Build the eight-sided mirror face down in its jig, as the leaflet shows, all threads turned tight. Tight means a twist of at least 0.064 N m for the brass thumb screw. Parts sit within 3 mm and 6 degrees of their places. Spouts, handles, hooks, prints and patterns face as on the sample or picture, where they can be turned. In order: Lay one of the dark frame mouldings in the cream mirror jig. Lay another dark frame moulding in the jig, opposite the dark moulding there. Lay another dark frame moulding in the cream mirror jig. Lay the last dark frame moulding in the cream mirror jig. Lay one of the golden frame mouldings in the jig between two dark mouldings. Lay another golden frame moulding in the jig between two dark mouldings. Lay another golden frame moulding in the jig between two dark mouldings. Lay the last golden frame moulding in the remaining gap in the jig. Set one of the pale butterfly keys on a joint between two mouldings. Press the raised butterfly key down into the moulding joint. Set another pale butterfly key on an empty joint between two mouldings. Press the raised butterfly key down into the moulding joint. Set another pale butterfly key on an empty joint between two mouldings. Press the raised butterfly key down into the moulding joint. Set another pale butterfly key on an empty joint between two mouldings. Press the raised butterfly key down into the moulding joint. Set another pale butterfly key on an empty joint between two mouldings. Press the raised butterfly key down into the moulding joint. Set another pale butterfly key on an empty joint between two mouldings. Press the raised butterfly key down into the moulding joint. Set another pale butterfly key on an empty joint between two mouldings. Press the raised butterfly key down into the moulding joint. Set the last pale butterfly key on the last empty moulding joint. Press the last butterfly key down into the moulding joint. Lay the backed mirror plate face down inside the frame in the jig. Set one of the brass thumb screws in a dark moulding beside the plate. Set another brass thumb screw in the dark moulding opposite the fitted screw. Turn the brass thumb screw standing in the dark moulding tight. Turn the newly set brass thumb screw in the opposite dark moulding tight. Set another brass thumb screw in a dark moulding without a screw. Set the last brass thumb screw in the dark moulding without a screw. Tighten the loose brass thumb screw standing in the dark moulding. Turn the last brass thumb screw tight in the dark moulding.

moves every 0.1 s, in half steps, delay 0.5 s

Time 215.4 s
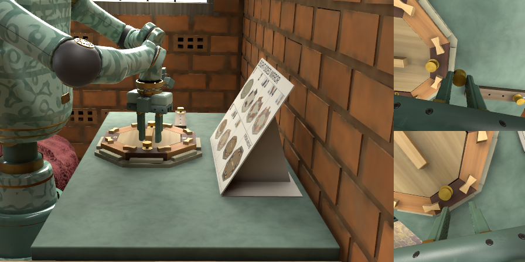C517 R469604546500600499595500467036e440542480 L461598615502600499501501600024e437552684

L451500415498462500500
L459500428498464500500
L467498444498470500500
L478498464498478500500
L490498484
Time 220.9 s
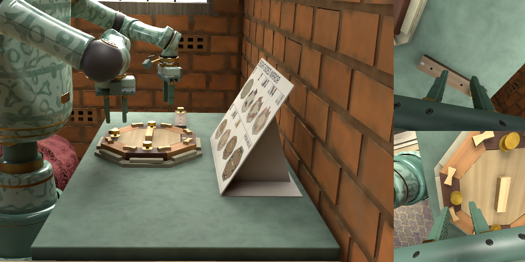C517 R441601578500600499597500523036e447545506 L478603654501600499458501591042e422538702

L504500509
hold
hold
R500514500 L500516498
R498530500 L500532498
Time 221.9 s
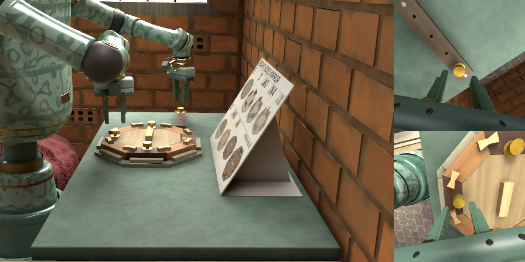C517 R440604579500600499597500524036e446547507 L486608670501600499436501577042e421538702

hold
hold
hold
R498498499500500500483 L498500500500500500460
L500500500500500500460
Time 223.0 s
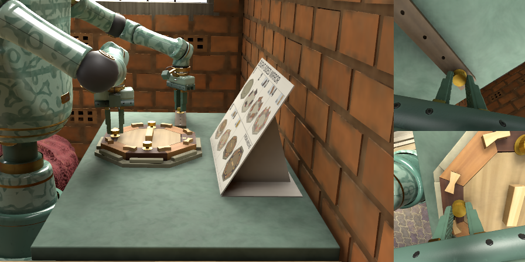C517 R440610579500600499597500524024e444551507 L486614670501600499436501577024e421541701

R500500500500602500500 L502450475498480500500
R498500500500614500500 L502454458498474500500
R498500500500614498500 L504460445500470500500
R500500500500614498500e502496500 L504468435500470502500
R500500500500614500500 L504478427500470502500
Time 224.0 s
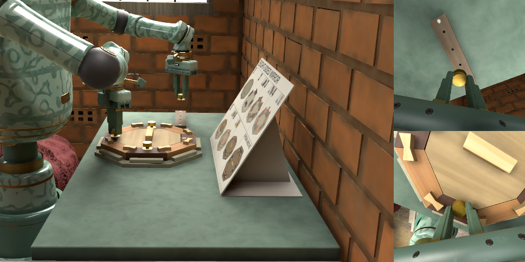C517 R440610579500600499550500413024e445549507 L486598654501600499416501555024e428538698

R498500500500614500500 L503500425500470500500
R498500500500614500500e502494501 L503500425500468500500
R498500499500614500500 L505498424500468500500
R498500499500614500500 L503498425498470500500
R500500500500612500500 L503498425498470500500
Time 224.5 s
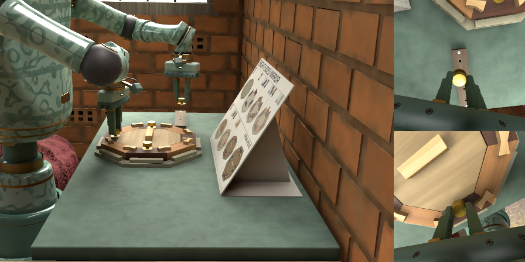C517 R440610579500600499450500413024e446547507 L487597634501600499404501529024e438543688

R500500500500614500500e502496501 L503498423500468498500
R498500500500614500500 L503498423500468498500
R498500500500614500500 L503498425500470500500
R498500500500614500500 L503500425500470500500
R498500500500614500500e502496501 L503498425500468500500e524506434
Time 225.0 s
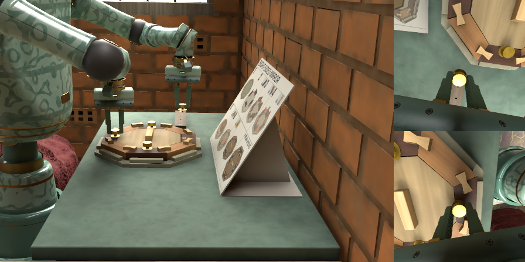C517 R440610579500600499400500499024e447544508 L488597614500600499400500500024e448545675

R498500500500614500500 L504498427498468500500
R498500500500614500500 L503498431498470499500
R498500500500614500500 L502498442500472498500
R498500500500614500500e502496501 L501498454500474500500
R498500500500590500500 L501498471500482500500
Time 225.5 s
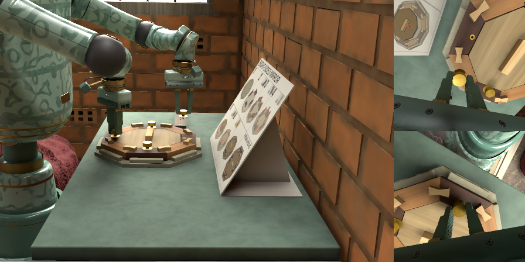C517 R440610579500600499448501586024e448542508 L489597594500600500404500472024e456546659

R498500500500546500500
hold
hold
hold
R498500500500456500510 L500522498
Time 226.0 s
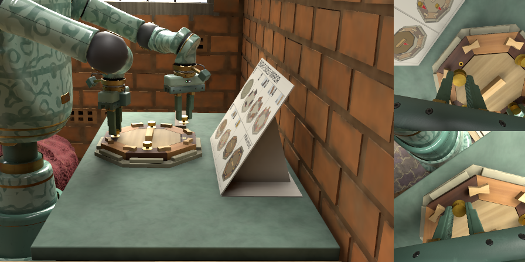C517 R440610579500600500543500591024e449540508 L490597580500600499414500450024e459545646

R498500500500412500507 L500542498
R498500500500392500500 L500542498
R500500500500388500500e495512497 L498530499
R500500498500386500500 L498520500
R500498498500386500500 L498514500
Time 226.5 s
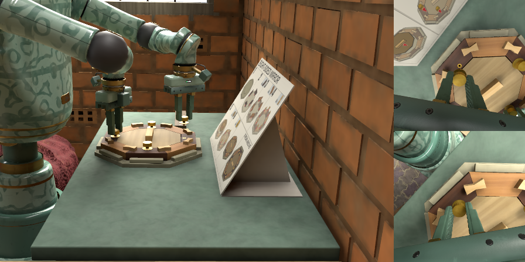C517 R440610579500600500537500593024e449540508 L490599579501600499414500449024e459546646

R500498500500386500500 L500510500
R500500502500386500500e494512500 L500510500500506500500
R500500500500386500500 L500510500500538500500
R502500500500386500500 L500510502500576500500
R502500500500386498500 L500510502500602500500
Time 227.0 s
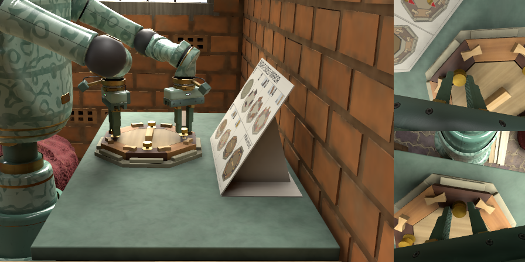C517 R440610579500600500441500581031e448542508 L490607579501600499414500449024e457550645

R500500500500386498500e496512499 L499510502500610500500
R500498500500386500500 L499510502502614500500
R500498500500386500500 L499510502502616500500
R502500500500386500500 L498508500500616500500
R500500500500386500500e494510500 L498502500500614500500
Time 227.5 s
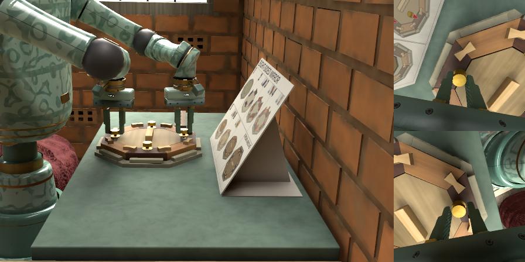C517 R440610579500600500401500490031e447544507 L490607579500600498400500494024e457551644

R500500500500386500500 L500502500500614500500
R498500500500386500500 L500502500500614500500
R500500500500386500500 L500502500500614500500
R500498500500386500500e494512500 L500502500500616500500
R500498500500386500500 L500502500500614500500
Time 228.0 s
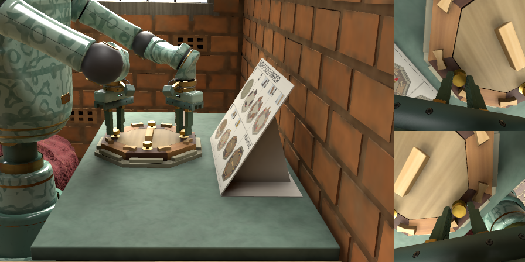C517 R440610579500600500459500409031e446547507 L490608579501600499444501583024e456552644

R500500500500386500500 L500502500500614500500
R500500500500386500500 L500502500500614500500e493512498
R500500500500386500500 L500502500500614500500
R500500500500386500500 L500502500500614500500
R500500500500394500500 L498502500500608500500
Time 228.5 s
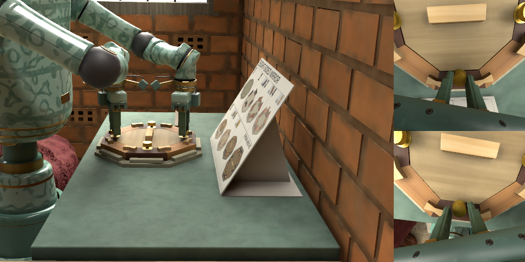C517 R440610579500600499558499419031e445549507 L490608579501600499543500590024e455553644

R500500500500432500500 L498502500500568500500
L498502500500526500500
hold
hold
L500500500500500500500
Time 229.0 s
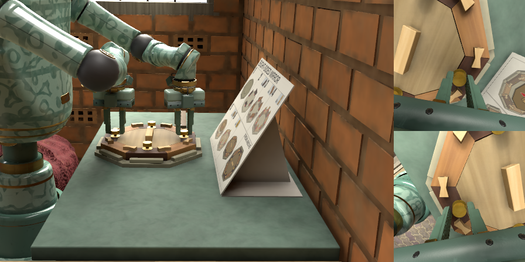C517 R440610579500600499600500507031e444551507 L490608579501600499600499510024e455555643

hold
hold
hold
L500498500500500500500
hold
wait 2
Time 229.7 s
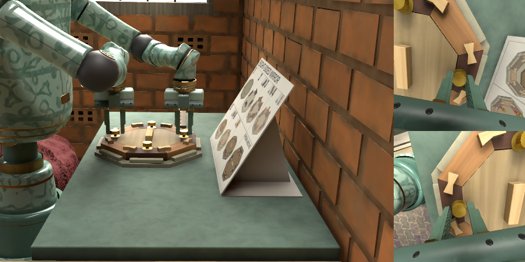C517 R440610579500600499598500518031e444551507 L490608579501600499600499498024e455555643

R498498499500506500488 L500500500500498500510
R498498499500544500500 L498500500500490500507
R500500500500586500500 L498502500500476500500
R500500500500608500500 L498500500500442500500
R500500500502614500492e502496500 L498500500500408500500
R498500500502614500500 L500498500500390500500
R498500500500614500500 L500500498500386500500
R498500500500614500500e503494503 L500500500500386500500
R498500500500614500500 L498498500500386500500
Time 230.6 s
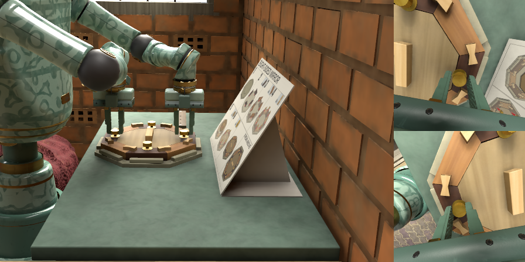C517 R440610579500600499597500477024e445549507 L490608579501600499599499511031e455555644

R498500500500614500500 L500498500500386500500
R498500500500614500500 L500498500500386500500
R498500500500614500500e502496500 L498500500500386500500
R498500500500614500500 L498500500500386500500
R498500500500614500500 L500498500500386500500
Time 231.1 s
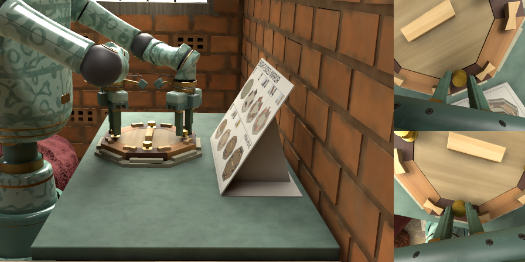C517 R440610579501600499530499405024e446547507 L490608579500600499544501590031e455553644

R498500500500616500500 L500498500500384500500
R498500500502614500500e502496500 L500498500500386500500
R498500500502614500500 L498498500500386500500
R498500500500614500500 L498498500500386500500e500500500
R498500500500614500500 L498500500500386500500
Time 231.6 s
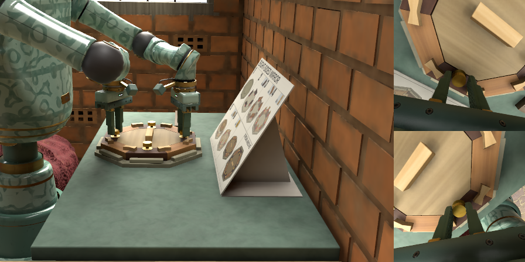C517 R440610579500600499433500426024e447545508 L490608579501600499445501584031e456552644

R498500500500614500500e502496501 L498500500500386500500
R498500500500614500500 L500498500500386500500
R498500500500614500500 L500498500498386500500
R498500500500614500500 L500498500498386500500
R498500500500614500500e502496501 L498498500500386502500
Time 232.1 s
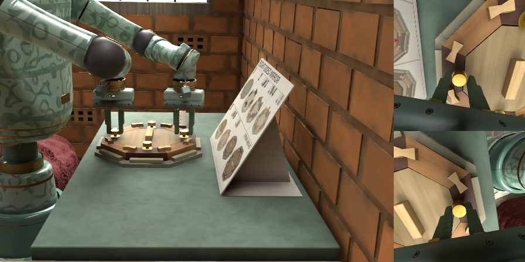C517 R440610579500600499402501521024e448542508 L490608579501600499400501494031e456551645

R498500500500614500500 L498498500500386502500
R498500500500614500500 L498500500500386500500
R498500500500606500500 L500500500500394500500
R498500500500568500500 L500498500500432500500
R498500500500526500500
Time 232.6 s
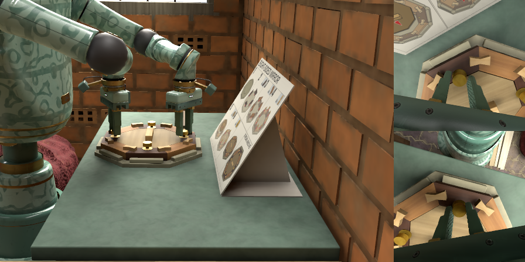C517 R440610579500600499469501595024e449540508 L491608579501600499455499411031e458550645

hold
hold
R498500500500454500510e496510499 L498500500500500500488
R498500500500410500507 L498500500500508500500
R500500500500390500500 L498500500500546500500
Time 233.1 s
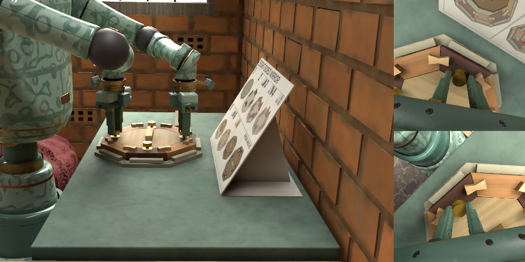C517 R440610579500600500549500587024e450538509 L491608579500600499534499406031e458548645

R502498500500388500500 L498500500500586500500
R500498500500386500500e495512497 L498500500500608500492
R498498500500386500500 L498500500500612500500
R498500500500386500500 L498500500500614500500
R500500500500386500500 L498500500500614500500
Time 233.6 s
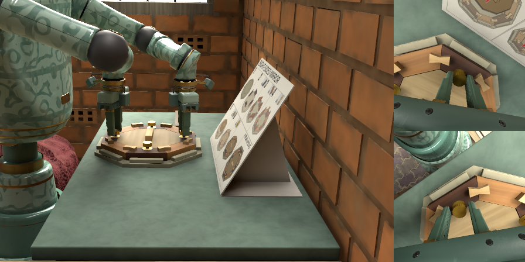C517 R440610579500600500510500600031e449540509 L490608579500600499529499404024e458548645

R500500500500386498500 L498500500500614500500
R500498500500386498500e493512498 L498500500500614500500e493512498
R500498500500386500500 L498500500500614500500
R500500500500386500500 L500500500500614500500
R498500500500386500500 L500500500500614500500
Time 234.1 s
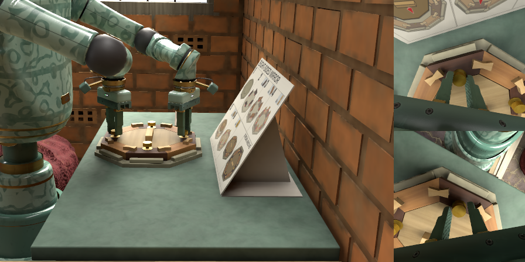C517 R440610579500600500419500559031e448542508 L490608579501600499436500423024e457550645

R498500500500386500500 L498500500500614500500
R500500500500386500500e496512499 L498500500500614500500
R500498500500386500500 L500500500500614500500
R498498500500386500500 L500500500500614500500
R498498500500386500500 L500500500500614500500
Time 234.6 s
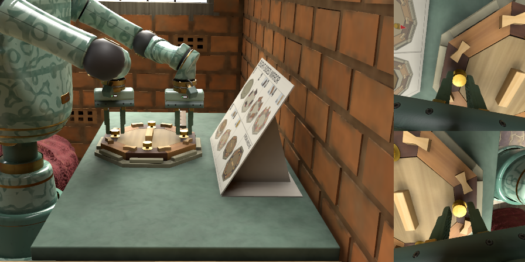C517 R440610579500600500408500460031e447545508 L490608579501600499401501516024e456552644

R500500500500386500500e493512498 L500500500500616500500
R500500500500386500500 L500500500500614500500
R500500500500386500500 L500500500500614500500
R500500500500384500500 L498500500500614500500
R500500500500384500500 L498500500500614500500
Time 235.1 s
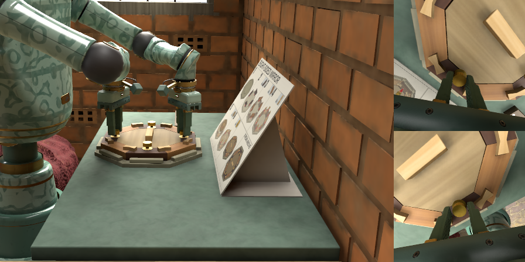C517 R440610579500600499489499401031e446546507 L490608579501600499464501593024e456553644

R500498500502386500500e493512496 L498500500500614500500
R500498500500386500500 L500500500500616500500
R500500500500394500500 L500500500500608500500
R500500500500432500500 L500500500500568500500e495508497
R500500500500474500500 L498500500500526500500
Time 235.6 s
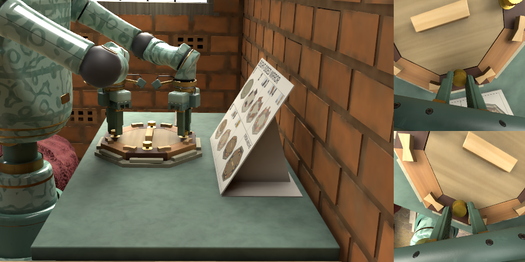C517 R440610579500600499580499440031e445549507 L490608579501600499562500578024e455554644

hold
hold
R498500500500546500488 L498500500500452500510
R498500500500592500500e502498500 L500500500500406500507
R500498500500612500500 L500498500500388500500
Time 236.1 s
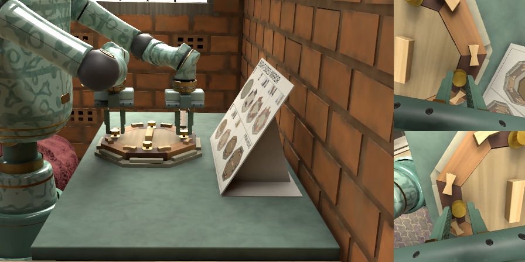C517 R440610579500600499599500517031e444550507 L490608579501600499600499509024e455554644

R498498499500614500500 L500498498500386500500
R498498500500614500492e502494500 L500498498500386500500
R498498500500614500500 L498498500500386500500
R498498500500614500500 L498498500500386500500
R498498500500614500500 L500498500500386500500
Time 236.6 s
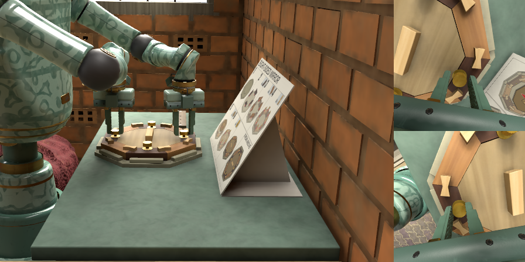C517 R440610579500600499597500477024e445550507 L490608579501600499588500548031e455554644

R498498500502614500500e504494499 L500500500500386500500
R498498500502614500500 L498500500500386500500
R498498500500614500500 L498498500500386500500
R498498500500614500500e502494501 L500498500500386500500
R498498500500614500500 L500498500500386500500
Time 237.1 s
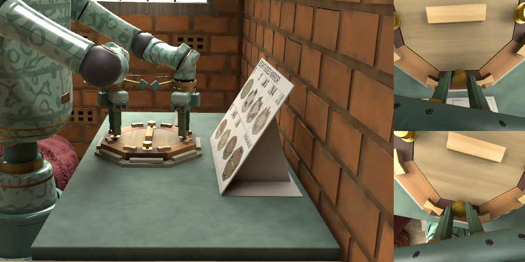C517 R440610579500600499529499404024e446547507 L490608579501600499503501600031e456553644

R498498500500614500500 L498498500500386500500
R498498500500614500500 L498498500500386500500
R498498500500614500500e502494501 L498500500500386500500e500502500
R498498500500614500500 L500500500500386500500
R498498500500614500500 L500500500500386500500
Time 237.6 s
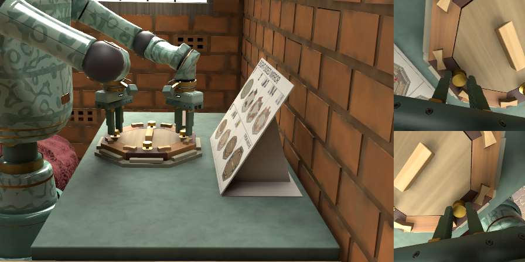C517 R440610579501600499432500427024e447545507 L490608579501600499415501553031e456551644

R498498500500614500500 L500498500500386500500
R500498500500614500500e502494501 L498498500498386500500
R500498500500614500500 L498498500498386500500
R500498500500616500500 L498498500500386500500
R500498500500614500500 L500498500500386500500
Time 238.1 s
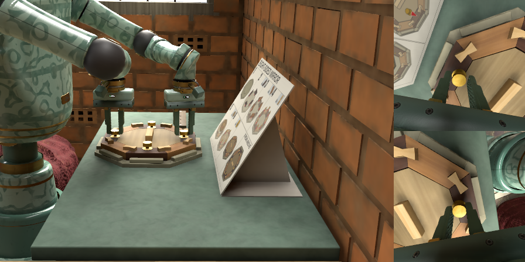C517 R440610579501600499402501522024e448543508 L490608579501600499411500454031e457551645

R500498500500614500500e502494501 L500500500500392500500
R498498500500614500500 L498500500500432500500
R498498500500608498500 L498498500500474500500
R498498500500568498500 L500498500
R498498500500526500500
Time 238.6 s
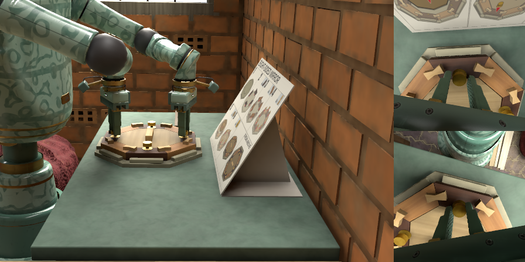C517 R440610579500600499470500595024e449540509 L490608579501600499495499400031e458549645

hold
hold
hold
hold
hold
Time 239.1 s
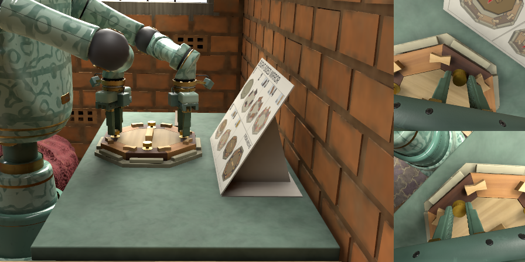C517 R440610579501600500549500587024e450539509 L490608579501600499535499406031e458548645

R498498499
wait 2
R498498500500454500510 L498498500500500500488
R498498500500408500507e495510497 L498498500500508500500
R498498500500388500500 L498498500500544500500
R500498498500388500500 L498498500500586500500
R500498500500386500500e497510497 L498498500500608500492
R500500500500386500500 L498498500500614500500
R500500500500386500500 L498500500500614500500
